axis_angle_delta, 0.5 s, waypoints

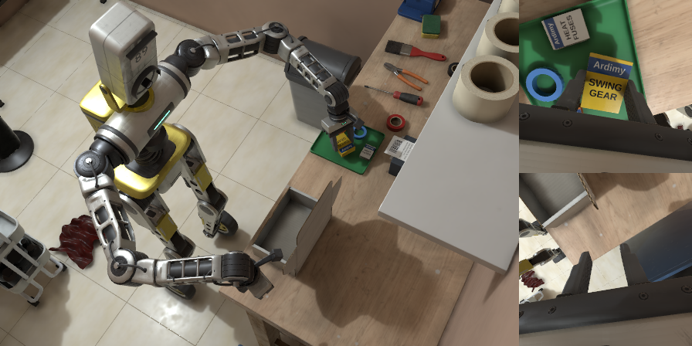R 568 -228 220, 9 24 -97, 94 -35 0, 40. L 514 355 48, 22 -13 -97, -49 -87 1, 51. Base. Camera 901 -566 1560, -33 39 -86, 85 52 -9

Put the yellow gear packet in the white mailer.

right position: 0.0 0.0 0.0
left position: -0.6 -6.8 5.2; rotation: 0.05 0.03 1.00 13.6; gripper: 3.3
base: 0.0 0.0 0.0
